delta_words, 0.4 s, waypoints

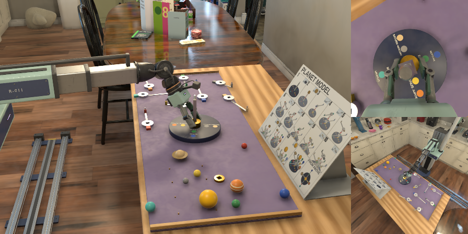R 58 770 1425, 51 83 -24, -41 -1 -91, 45. Camera 819, -1 47 88, 100 2 0

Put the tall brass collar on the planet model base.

R down 1 open 15
